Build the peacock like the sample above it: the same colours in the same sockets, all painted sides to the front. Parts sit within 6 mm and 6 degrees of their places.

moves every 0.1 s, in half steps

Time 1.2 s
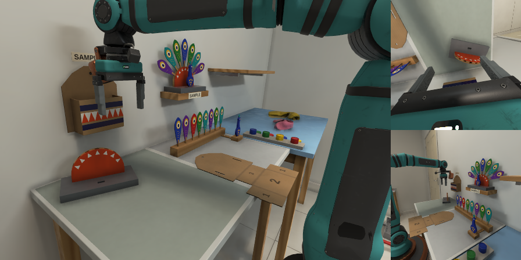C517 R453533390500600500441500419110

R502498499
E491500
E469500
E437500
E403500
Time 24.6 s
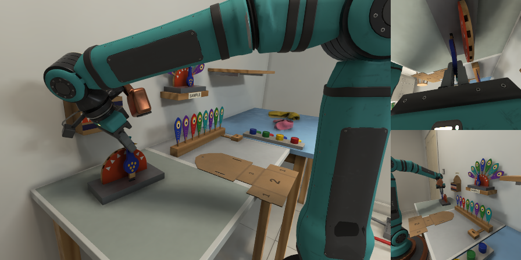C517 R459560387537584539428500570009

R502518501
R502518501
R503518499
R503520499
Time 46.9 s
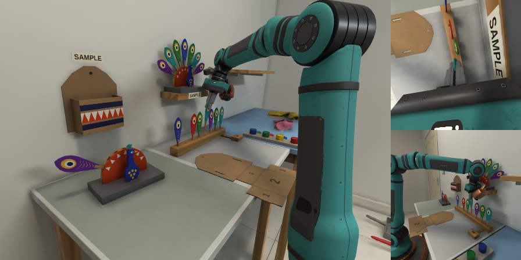C517 R518546485470593479419488558002

R508470431503500496500
R491466415505502493500
R474464399507502492500
R457464390507504492500
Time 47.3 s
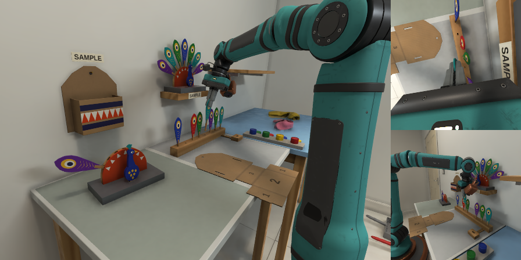C517 R517542474473594481420489558002

R439468385509502491500
R427472389508504489500
R419476391509504488500
R417478393509504488500
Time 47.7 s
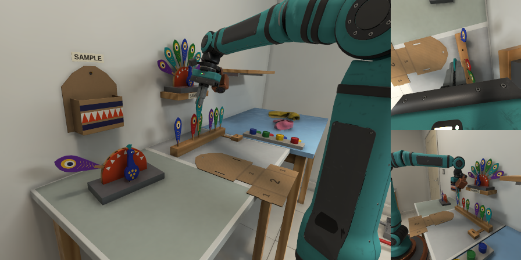C517 R505537453480597487420491560002

R415478395512504488500
R413478396513504487500
R412478397513504487500
R412480398513504484500
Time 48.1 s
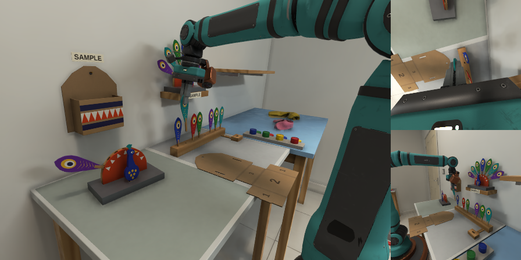C517 R490534436488599495421493561002

R412482398513506484500
R411482398513506484500
R411480399514506485500
R410480400515506483500
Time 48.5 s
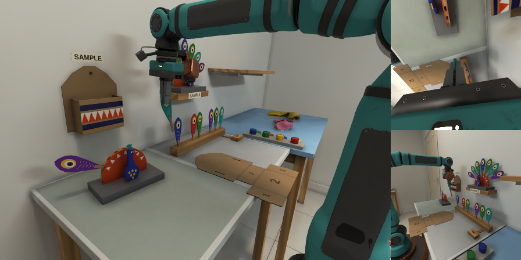C517 R475531420497600504423495563002

R409482401515504483500
R410484400514504483500
R409484401514504485500
R410484400513506485500
